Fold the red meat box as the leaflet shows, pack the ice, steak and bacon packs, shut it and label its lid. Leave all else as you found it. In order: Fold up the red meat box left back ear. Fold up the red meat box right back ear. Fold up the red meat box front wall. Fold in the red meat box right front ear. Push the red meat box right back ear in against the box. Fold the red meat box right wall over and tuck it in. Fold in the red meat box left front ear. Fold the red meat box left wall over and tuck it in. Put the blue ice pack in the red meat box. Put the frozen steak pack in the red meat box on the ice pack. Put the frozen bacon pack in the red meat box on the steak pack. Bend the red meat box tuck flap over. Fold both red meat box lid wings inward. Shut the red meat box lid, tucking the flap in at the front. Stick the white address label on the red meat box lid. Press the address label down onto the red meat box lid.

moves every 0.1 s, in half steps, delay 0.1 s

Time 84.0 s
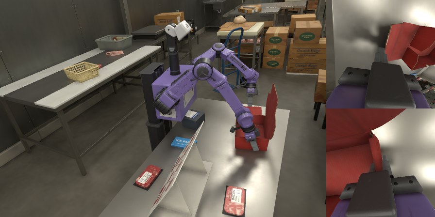C529 R599717499532594489470499405013e533599515 L622707596489593465472464411000e586627681

L492436461515500496500
L491436453517500496500
L488438444517500496500
L487440436519500496500
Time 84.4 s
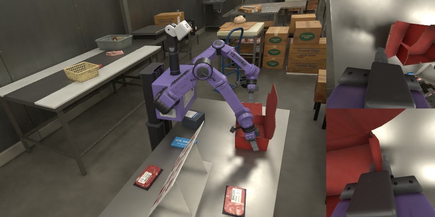C529 R599717499532594489470499405013e533599515 L620697591492596472472470409000e587621677

L484444430519500494500
L484450428521500494500e506440412
L484456428525500493500e502444404
L484462428527500493500e501448396
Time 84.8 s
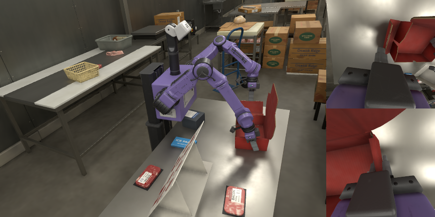C529 R599717499532594489470499405013e533599515 L617687580495598483471483406000e588609662

L484476428529500491500e498454387
L484488430527500493500
L488500446521500494500
hold
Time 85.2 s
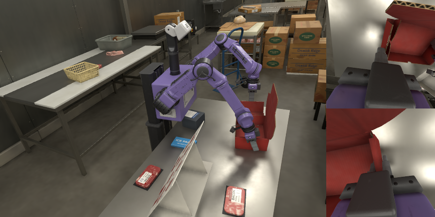C529 R599717499532594489470499405013e533598515 L614684571499600497471497404000e587603649

hold
hold
hold
L506508499500500500540
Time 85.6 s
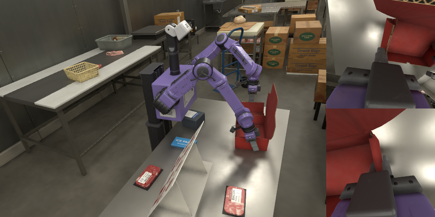C529 R599717499532594489470499405013e533598515 L613684568500600500471500404000e587602642

L506514497500500500540
L502522482500500500540
L496532463500500502540
L491542451500500502540
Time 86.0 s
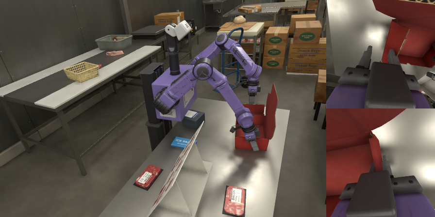C529 R599717499532594489470499405013e533598515 L613686567500600500471500404077e587602640

L489550451500500500517
L491558455498500498500e513522457
L494562461499500494500e512522463
L499566468495500487500
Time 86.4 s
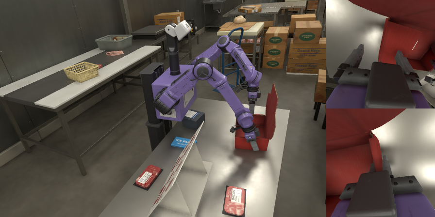C529 R599717499532594489470499405013e533598515 L611694560501600500471500404094e589605633

L505568476494500479500
L511568487491500473500
L520564498491500471500
L532558501491502473500
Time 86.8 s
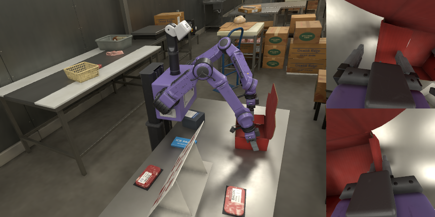C529 R599717499532594489470499405013e533599516 L611703557514599496471500404094e589605629

L540550498493502475500e498504482
L541546496494500479500
L535544494494500479500
L523542496496500481500
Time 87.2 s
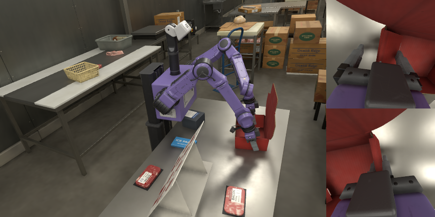C529 R599717499532594489470499405013e533599515 L616710557525597492470499404094e589606627

L512540497496500481500
L506530499
L504520498499500492500
hold
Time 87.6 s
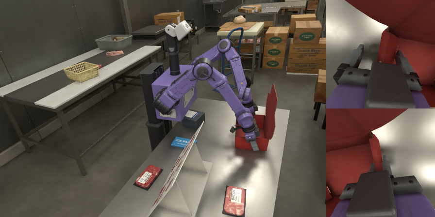C529 R599717499532594489470499405013e533599516 L617715557533594489471500404094e587605622

hold
hold
hold
L504504498500500500460
L504504498500500500460
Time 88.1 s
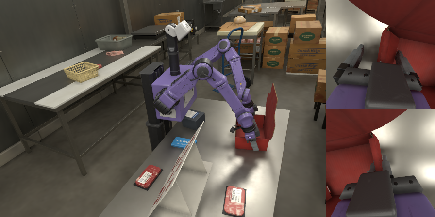C529 R599717499532594489470499405013e533599516 L618715557534593489470500404094e586605621

L504504498500500500460
L506502499502500502460
L504504498502500502460
L509504507504500500471
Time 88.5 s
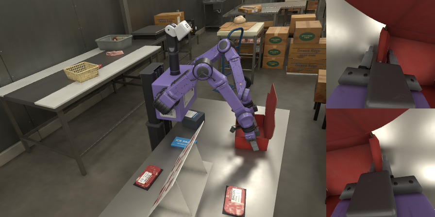C529 R599717499532594490471500404013e533599515 L617715556534593488470499405029e586605621

hold
hold
hold
hold
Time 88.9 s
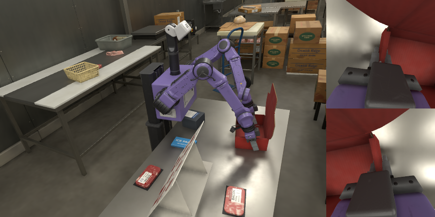C529 R599717499532594489470499405013e533599516 L618715558534593489471500404013e586605621

R502526496500500498506 L503512494500500500506
L505518494
L505524494
R502524496 L505528494
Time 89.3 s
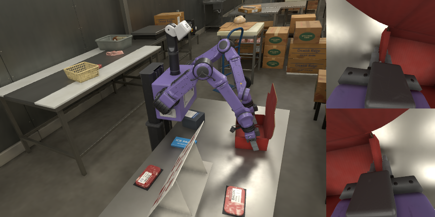C529 R599717499532594490470500405013e533599515 L618715558534593489470500404014e586605621

R504520496 L503530494500500500506
R504514496 L503532494
R504508496 L503530494
R506504497 L503532494e509516491
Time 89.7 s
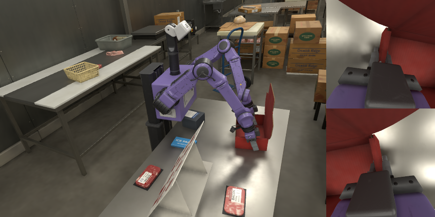C529 R599717499532594490470500405013e533599515 L618717558535593490470500404014e586606620

R506502497
R506502497498500496500
hold
L505528494
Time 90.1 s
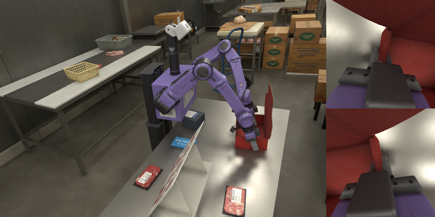C529 R599717499532594490470500405013e533599515 L618717558534594490471500404014e587606621

hold
hold
R507494493498498496540 L505520494498500498540
R507482491498498496540 L505514494498500498540
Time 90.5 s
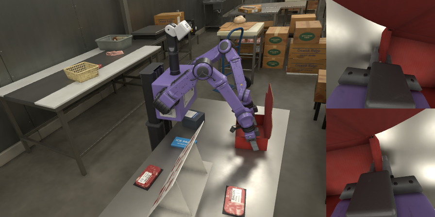C529 R599717499532594490470500405014e533598516 L618717558534594490470500404014e587607621

R499456494502498502540 L505506494498500498540
R490428499504500515540 L507498495500500498540
R481406504508500523500 L504488496500498498539
R477396510509500529500 L500474498502500500500
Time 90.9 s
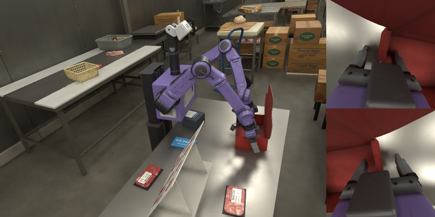C529 R599711498532594490471500404094e529595515 L617717557533594489470499405084e587606621

R469400529509500527500 L494448501503500508500
R460410554508500523500 L485424504506500517500e499482548
R446434587504500517500 L479408506508500523500e502484559
R439456612 L477402508507500527500e500486556
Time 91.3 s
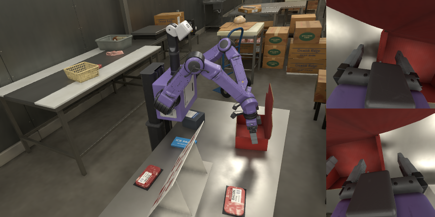C529 R595696501519598495471500404094e521588515 L617711557530595491470500405094e587604624

R436472628 L478394502507500525500e495482544
R438482628 L476396497506500523500e491482531
R451490595 L483420494504500517500
R470496555 L488454497
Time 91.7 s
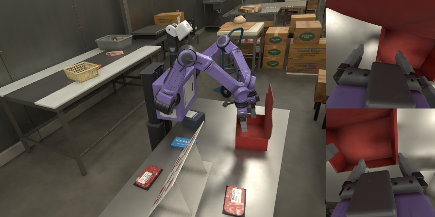C529 R585689522515599495471500404094e511581528 L613693558516599495471500404094e586601633

L496482498502500504500
hold
R500502502
hold
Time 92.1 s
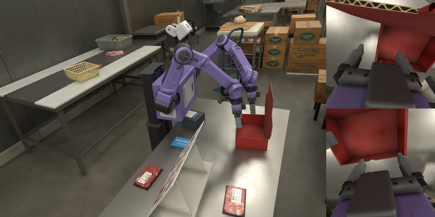C529 R583689526515599495471500404094e510581530 L612689557513599496471500404094e585600634

hold
hold
R498500500
R496498502 L496500502
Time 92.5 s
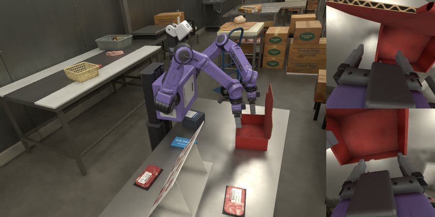C529 R582689526515599495471500404094e510581530 L612689557513599496471500404094e585600633

R496498504
R496498504
L496500502
hold
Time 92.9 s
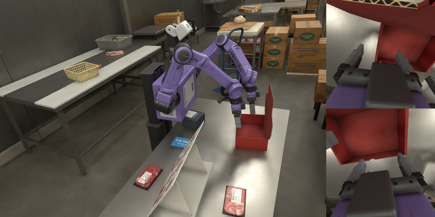C529 R582689527515599495471500404094e510580530 L612689557513599496470500404094e585600634

R500500500
L500500500
hold
B498500496
B491500485
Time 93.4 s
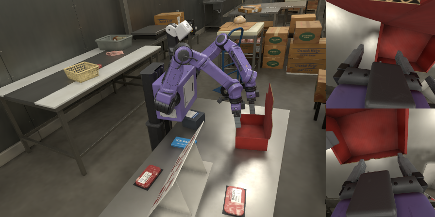C529 R582689527515599495471500404094e510580530 L612689557513599496470500404094e585600634

B482501468
R494498499 L494498497 B473501452
B466502439
R494498497 B460502431
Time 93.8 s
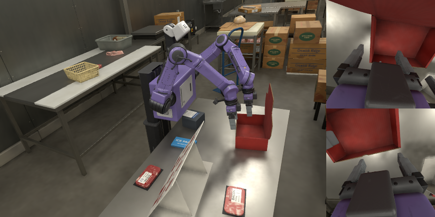C529 R569689522514599494462500407094e494580532 L601689549512599494462500408094e581600626

B457503423
R498500500 L500500500 B456503422
B457503423
B460503430
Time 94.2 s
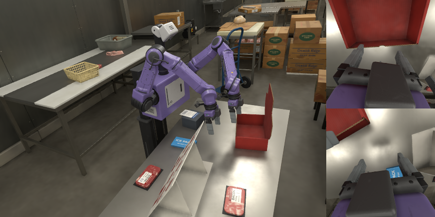C529 R541689515513599492446500416094e473580538 L578689536511599492445500416094e574600617

B465502438
B471502450
R504502500 L504502500 B479501466
R506502501 L506502501 B489501481
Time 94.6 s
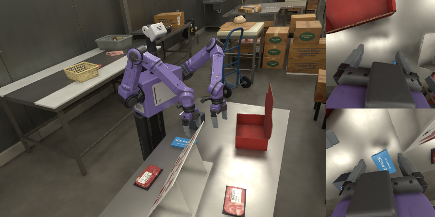C529 R512688514511599489431500428094e448580551 L552689528510599490430500428094e563600607

hold
R508502499 L506502501
hold
hold
